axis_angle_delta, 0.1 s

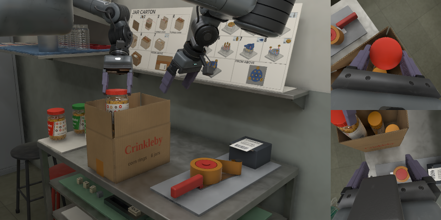R 455 -128 330, 5 53 -85, 100 -10 0, 94. L 364 52 302, -40 -33 -85, -63 77 0, 71. Base. Camera -354 -757 525, 74 62 -26, 64 -77 1

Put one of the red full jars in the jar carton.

right position: 0.0 0.0 0.0
left position: -0.3 -0.2 -5.3; rotation: 0.30 -0.95 0.00 0.5; gripper: 6.5
base: 0.0 0.0 0.0
